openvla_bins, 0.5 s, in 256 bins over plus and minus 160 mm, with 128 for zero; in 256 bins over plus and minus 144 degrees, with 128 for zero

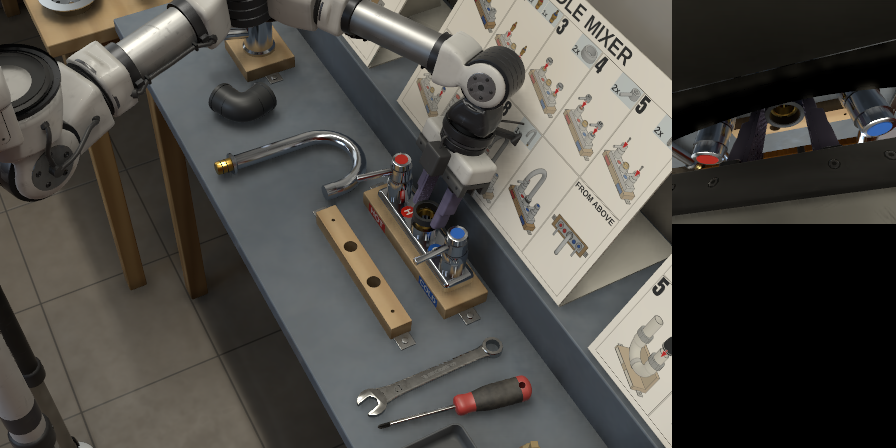R 132 -22 1336, -28 71 64, 45 69 -57, 39. Base. Camera 1108, 0 -64 -77

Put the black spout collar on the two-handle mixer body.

128 132 133 128 128 128 122 128 128 128
